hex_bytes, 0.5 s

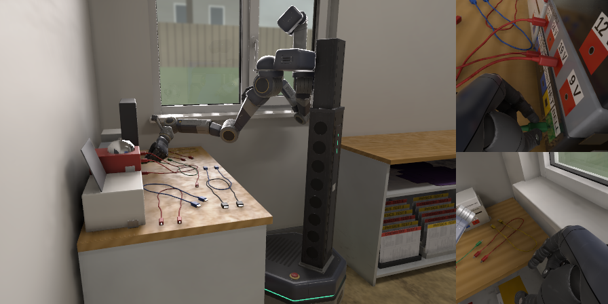R 111 131 1785, -33 68 -65, -89 0 46, 19, tips 15 23 125, 15 71 125, 6 43 74, -10 40 66, -21 39 59. L -379 371 1384, -69 65 -31, -49 -10 87, 0, tips 12 -38 123, 16 -59 125, 7 -45 62, -10 -43 56, -22 -42 51. Base. Camera 1175, 0 23 97, 100 0 0

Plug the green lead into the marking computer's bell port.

7FD7FF7FD800800800CC980080080080080080080080080080080080080080080082381683E7D8870771FFF81673A77382F8B176E800800800800800800800800800800800800
